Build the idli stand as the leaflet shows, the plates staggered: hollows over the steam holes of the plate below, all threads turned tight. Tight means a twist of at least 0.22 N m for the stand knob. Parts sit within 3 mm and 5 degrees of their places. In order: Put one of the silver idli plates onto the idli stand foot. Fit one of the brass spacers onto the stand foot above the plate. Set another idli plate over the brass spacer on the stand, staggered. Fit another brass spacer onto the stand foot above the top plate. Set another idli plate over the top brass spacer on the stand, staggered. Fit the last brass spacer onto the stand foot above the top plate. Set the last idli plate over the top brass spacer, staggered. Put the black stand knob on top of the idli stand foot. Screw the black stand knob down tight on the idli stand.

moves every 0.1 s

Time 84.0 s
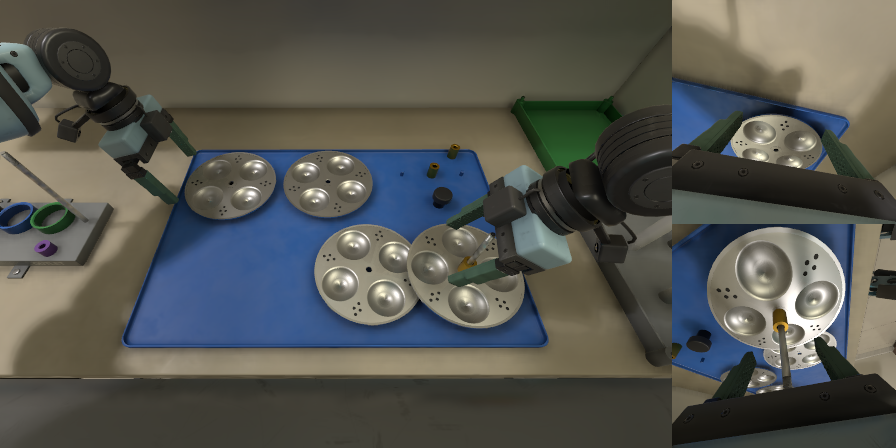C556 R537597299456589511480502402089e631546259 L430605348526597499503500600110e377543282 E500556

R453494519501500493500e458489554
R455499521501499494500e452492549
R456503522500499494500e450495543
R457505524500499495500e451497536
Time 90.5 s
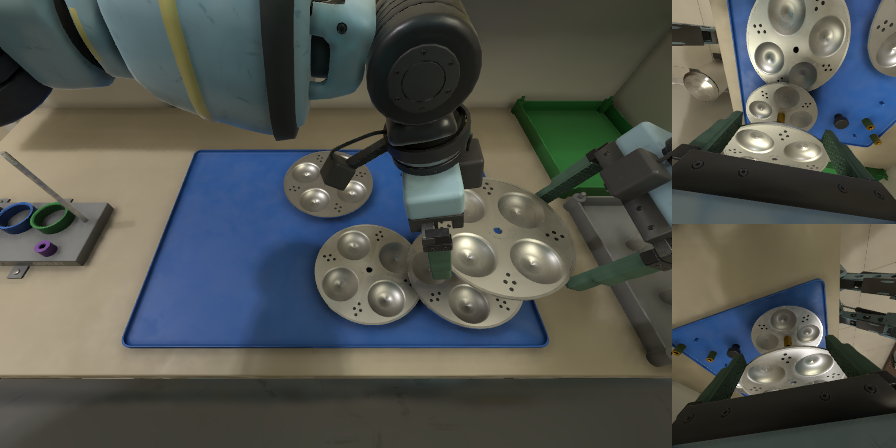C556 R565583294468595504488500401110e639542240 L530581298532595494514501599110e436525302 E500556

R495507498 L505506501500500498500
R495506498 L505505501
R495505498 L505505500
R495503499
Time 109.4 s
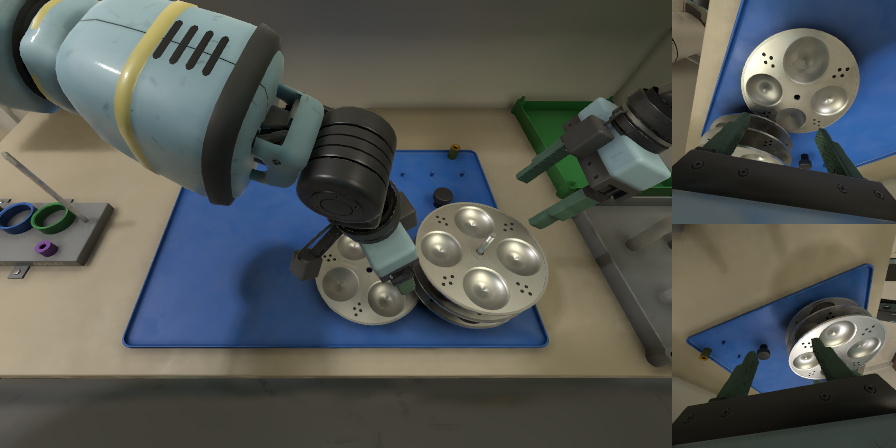C556 R568588315465593506479498402067e635545251 L518600299531594512464500593091e429522301 E500556

R496501527500518500465 L490515507501492500500
R496502527500518500500e493497513 L494510504501495500500
R497503527500518500500 L497505502500497500500
R497504527500518500500
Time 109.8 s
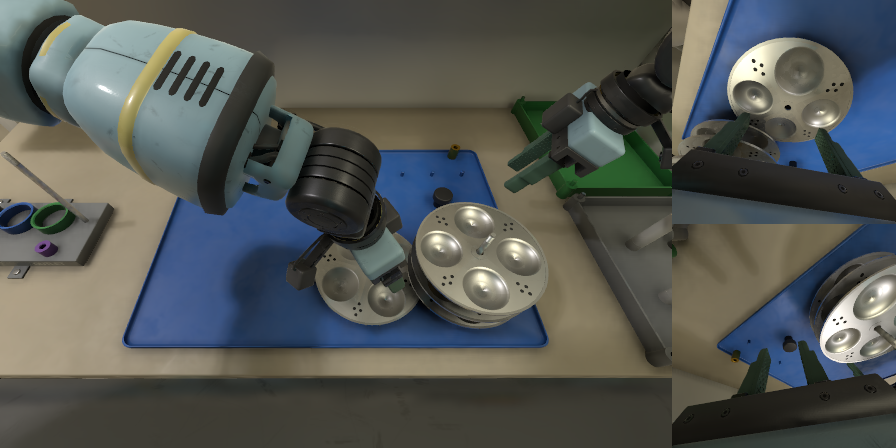C556 R567589327468593515453498412039e632544257 L516603301531594515457500590091e427524301 E500556

R496506527500518500500
R496507526500518500500 L500500500
R496508526500518499500
R496508526500518499500
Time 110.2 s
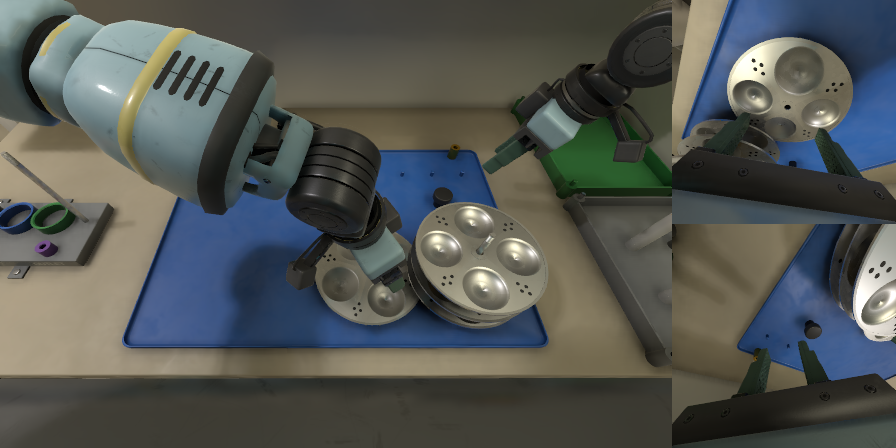C556 R565592339474594522431498428039e627545265 L515603301531594515457500590091e427524301 E500556

R496509526500518500500
R497510525501518500500e488499514
R497510525501518499500
R497510524501518499500
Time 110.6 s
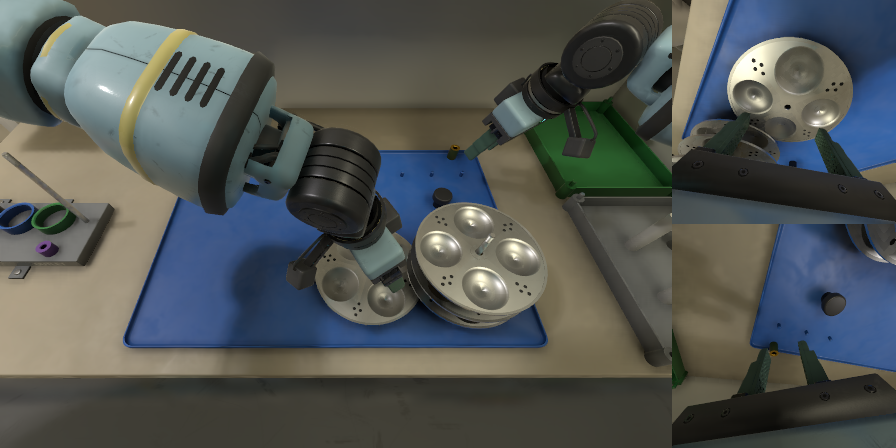C556 R564597351482594529413499450039e622545272 L516604301531594515457500590091e427524302 E500556

R496512524501518500500
R497511524501517500500
R497510524500517499500
R497510522501517499500
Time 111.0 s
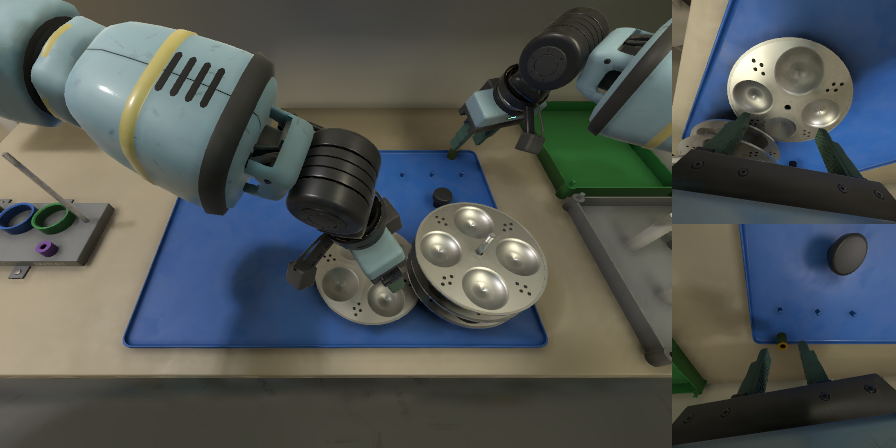C556 R563602361491594534403500474039e614547279 L516604301531594515457500590091e427524301 E500556

R497508517501513500500
R499506511501509500500
R500503506
hold
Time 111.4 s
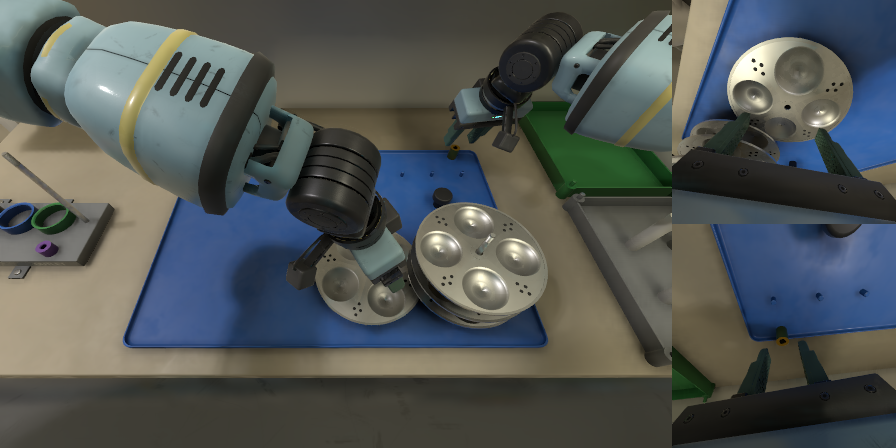C556 R562604365495593536401500486039e610548283 L516604301531594515457500590091e427524301 E500556

hold
hold
R500507500e500499500
R500515501
R500517502
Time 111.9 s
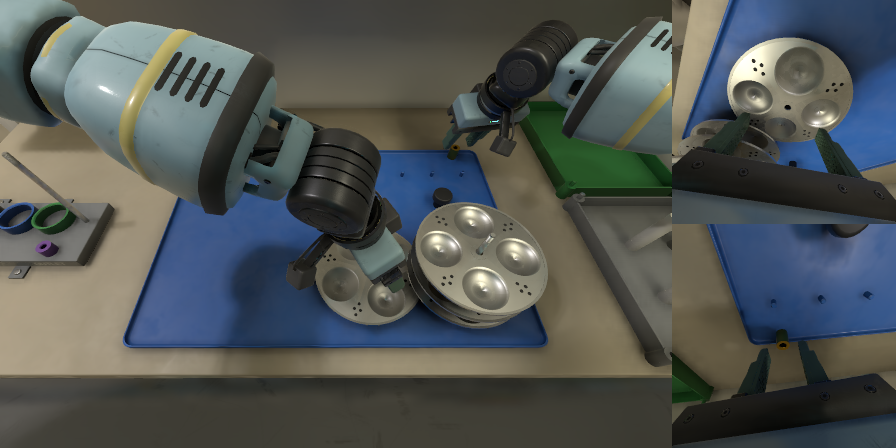C556 R562607366495593536401500485039e610549283 L516604301531594515457500590091e427524302 E500556

R500515501
R500508501
hold
hold
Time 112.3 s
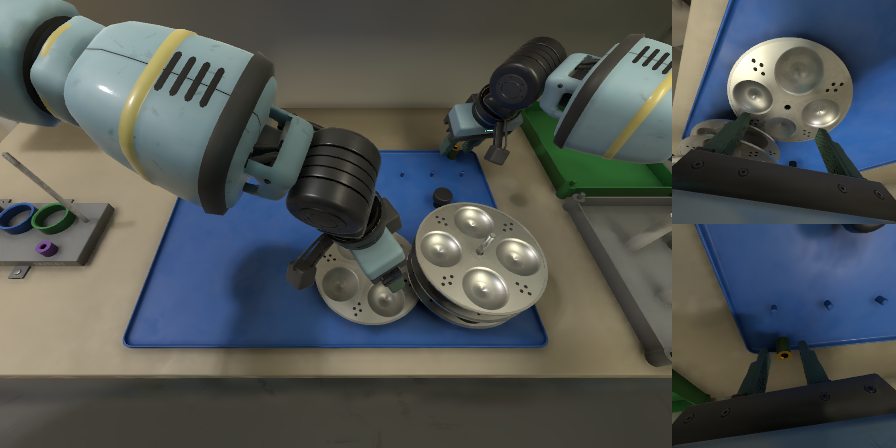C556 R562611366495593536401500485039e609551283 L516604301531594515457500590091e427524301 E500556

R500500500500500500470
hold
hold
hold
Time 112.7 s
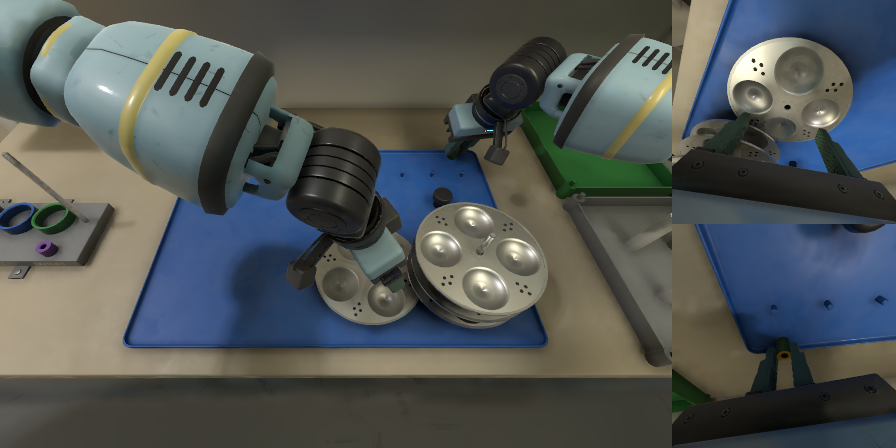C556 R562611366495593536401500485018e609551283 L516604301531594515457500590091e427524301 E500556

hold
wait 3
R500490498
R499481495500498500500
R496479484500492500500
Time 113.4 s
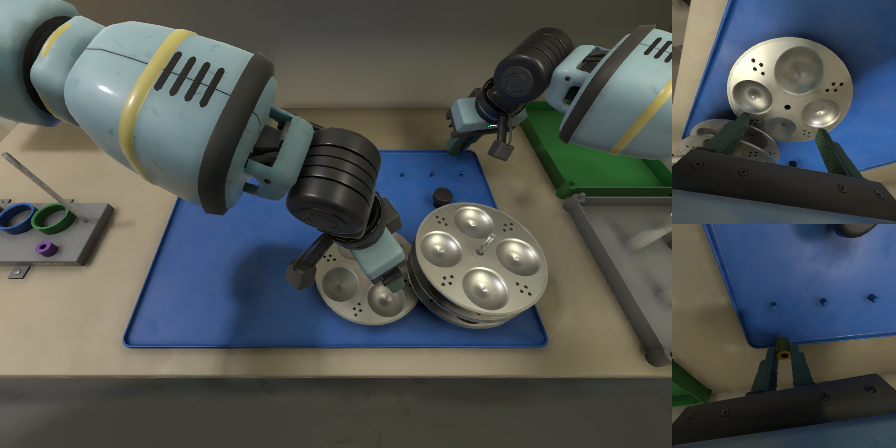C556 R562607365494593536401500484018e610549283 L516604301531594515457500590091e427524301 E500556

R494482473500486500500
R493483468500483500500
R493484466499483500500e518491485
R493484466499483500500e517491485
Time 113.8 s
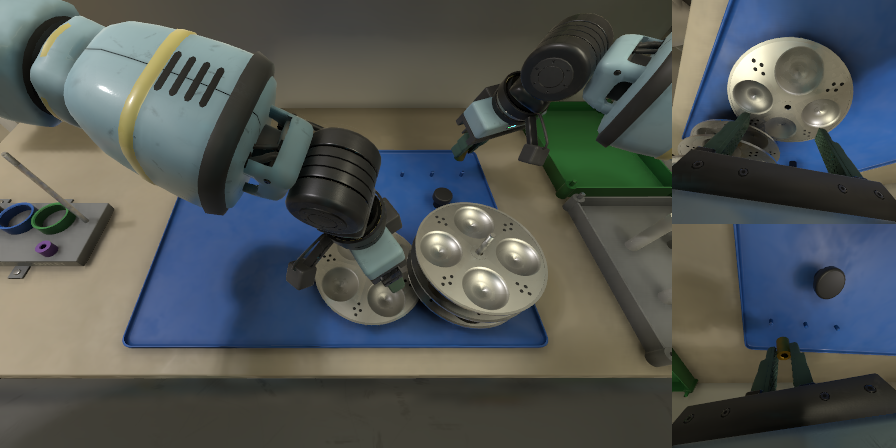C556 R559599352487593534408500462018e618546276 L516603301531594514457500590091e427524301 E500556

R493484465500482500500e516493484
R493483465500482500500e515494484
R493484465499482500500e512494486
R493485466499483500500e512496486
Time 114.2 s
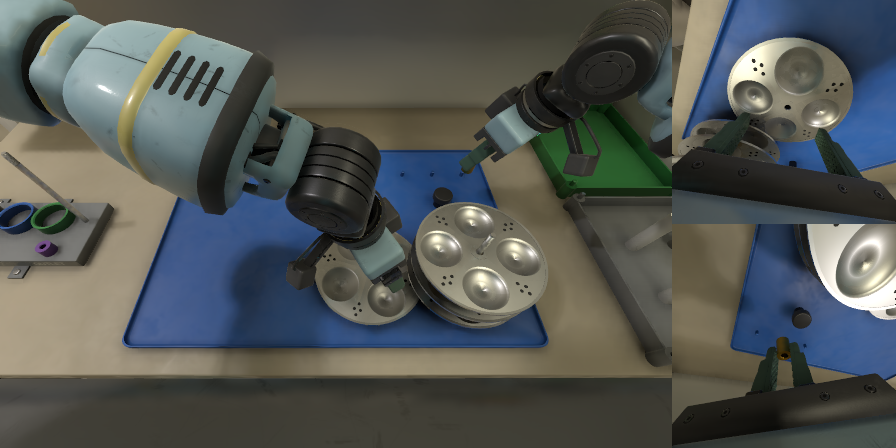C556 R555592337478593528421500438018e624543269 L515604301531594514457500590091e427524302 E500556

R492483466500483500500e510493487
R493484465500482500500
R493483465500482500500
R493485465499483500500
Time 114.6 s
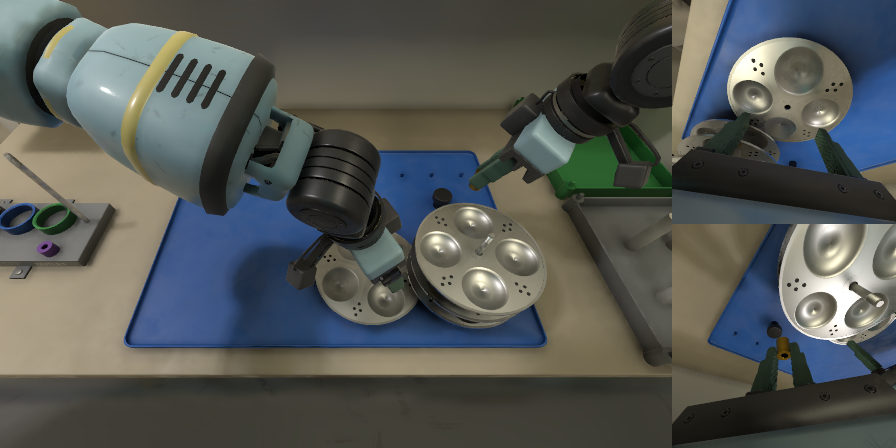C556 R552586321472593522440501420018e629541263 L516604301531594515457500590091e427524302 E500556

R493483466499483500500
R494483465500482500500
R494484465500483500500
R494485466499484500500
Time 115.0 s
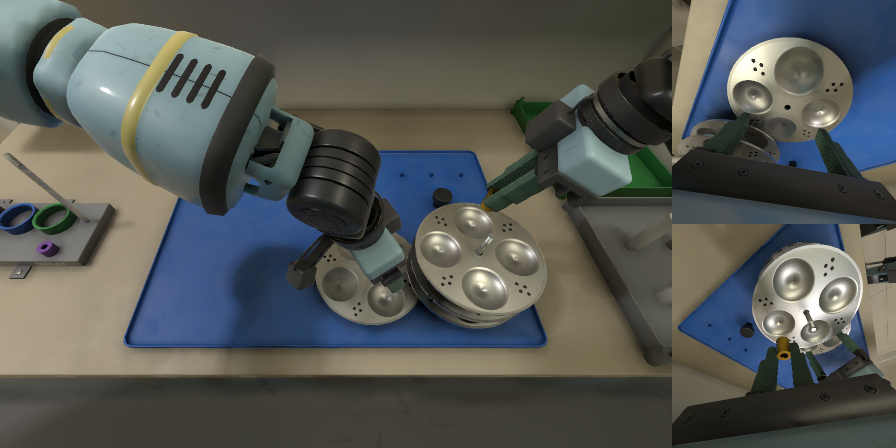C556 R549578306467593514463501407018e631540258 L516604301531594514457500590091e427524302 E500556

R494487470499485500500
R496496480500489500500
R498505490500494500500e502499497
R499506496
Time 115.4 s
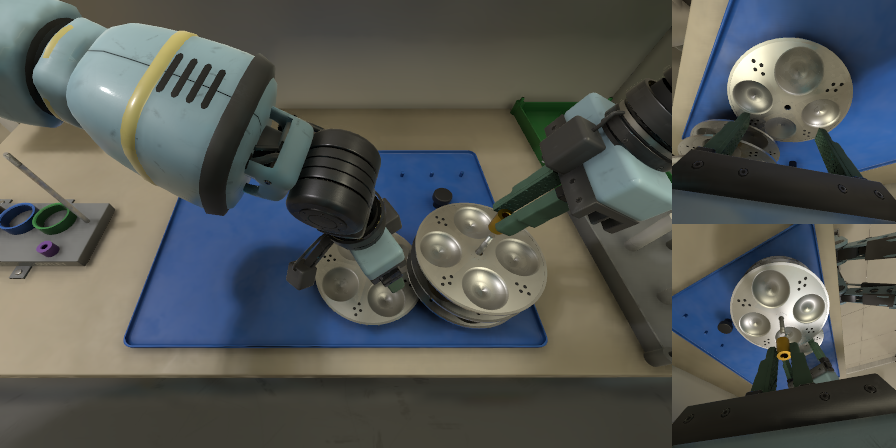C556 R547576297465593508479500402018e632539256 L516604301531594515457500590091e427524302 E500556

hold
hold
hold
R501503500
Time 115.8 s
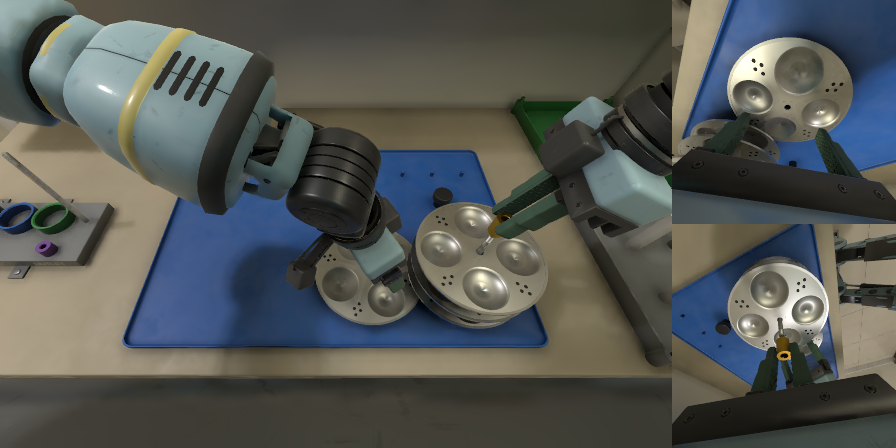C556 R546576296465593507480500402018e632538256 L516603301531594515457500590091e427524301 E500556

R502505500
R502506500
R501506500
R500506500
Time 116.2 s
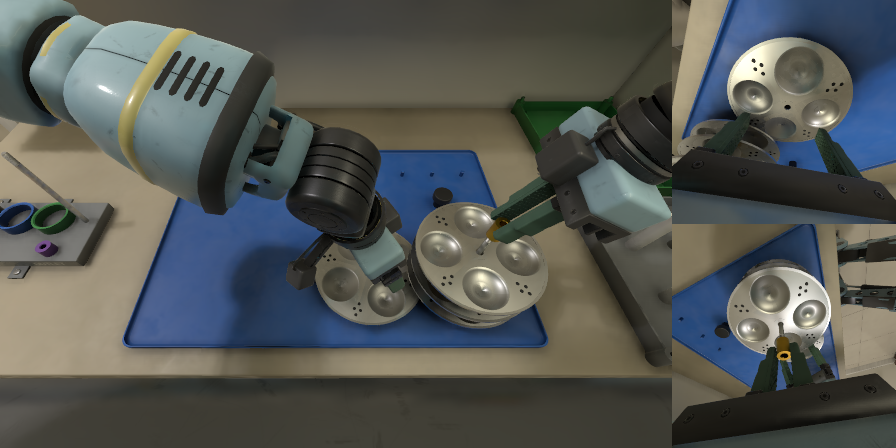C556 R547579296465593507480500402018e633539255 L516604301531594515457500590091e427524301 E500556

R500505500
hold
hold
hold
R500508500
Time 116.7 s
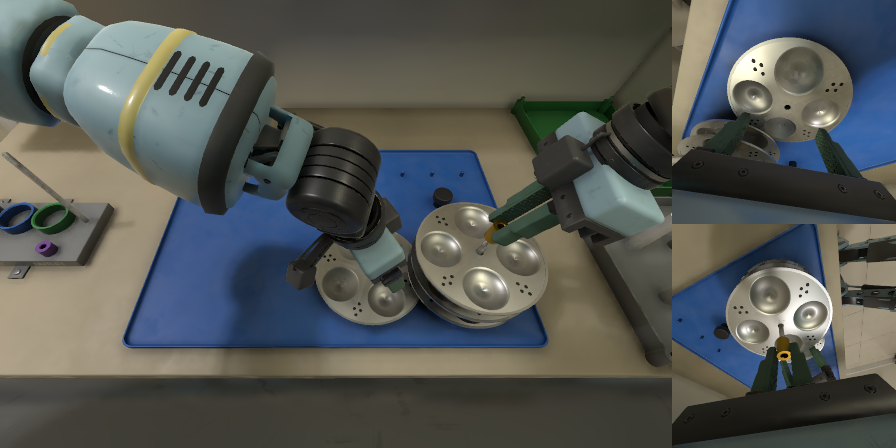C556 R547580296465593507480500402018e633540255 L516604301531594515457500590091e427524301 E500556

R500517500
R500519500
R500516500
R500512500
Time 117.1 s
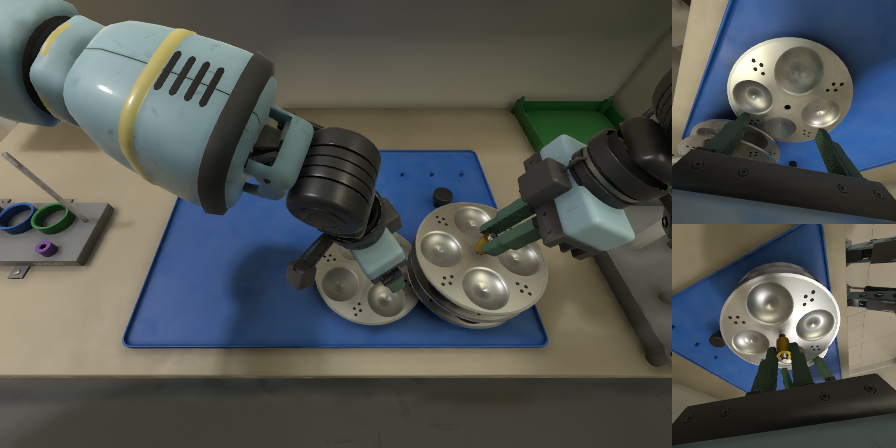C556 R547587296465593507480500402018e633543255 L516604301531594515457500590091e427524301 E500556

R501508500500500500522
R501504500
hold
hold
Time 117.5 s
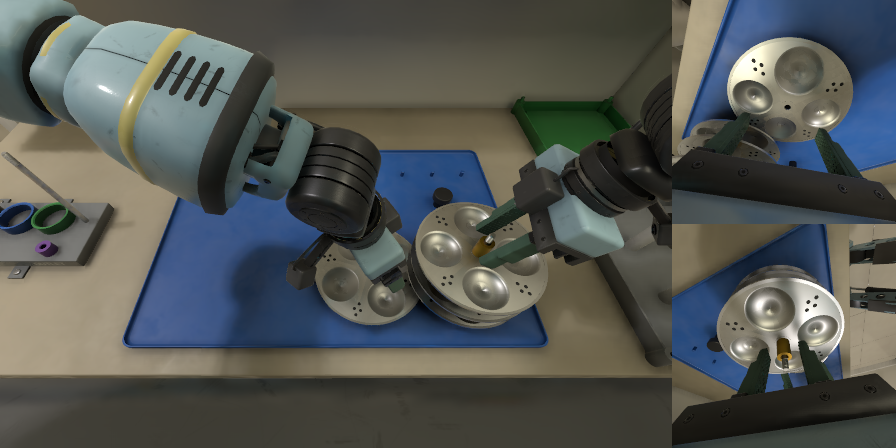C556 R547589296465593507480500402040e634544254 L516604301531594515457500590091e427524301 E500556

hold
hold
R499497500500500500540 L499510499500501500500
R499495500500500500540 L498519499500502500500
R500493500500500500540 L498520499
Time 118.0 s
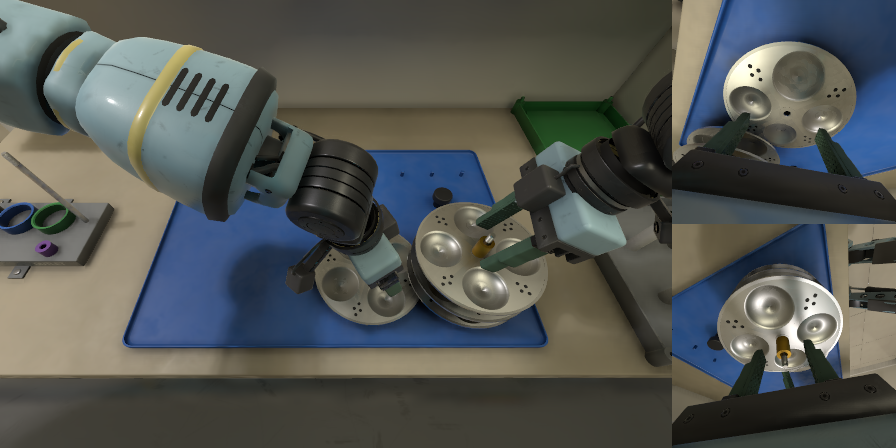C556 R547588296465593507480500402061e633543255 L515608300531594514459500591091e427527302 E500556

R499491500500500500540 L498516500e502507502
R495491501500501500535 L495511499
R489493502500501499500 L490506499
R484498502501501499500e491494515 L481503500500501500500
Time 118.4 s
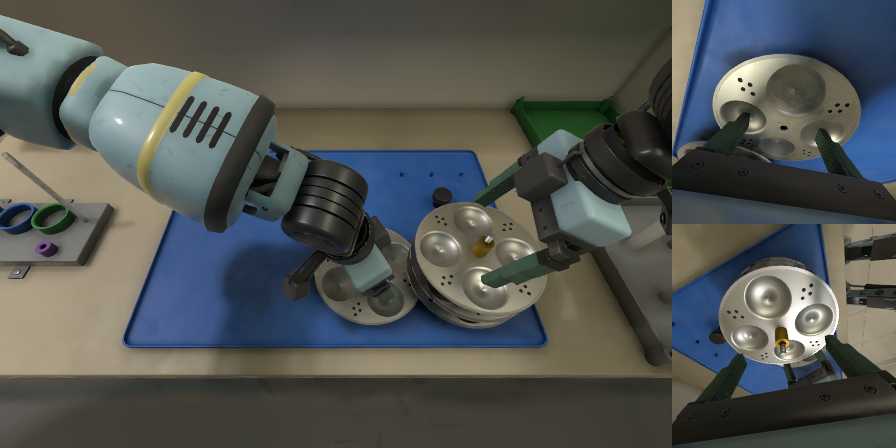C556 R544585297466594508479500402110e632542258 L513612300531594514459500591091e426529303 E500556

R481502502501502499500 L472502500
R480504502501502498500 L466503500
R480504502501502498500 L465503500e470497492
R481505501501502499500 L464503500e469496490
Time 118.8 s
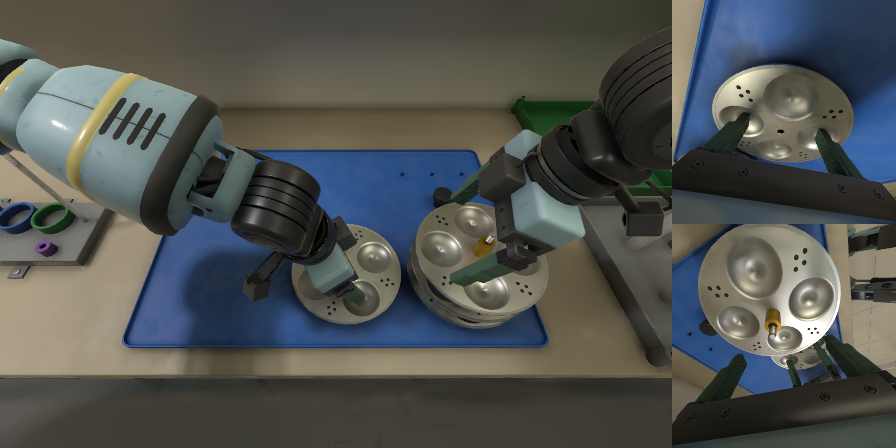C556 R536586298468594510476502403110e626540266 L501612301532594514460500592091e413528300 E500556

R482506501500502499500 L464503500e467496488
R481507500500502499500 L465502500
R481506500501502499500 L468502500
R481506499501502499500 L476502500
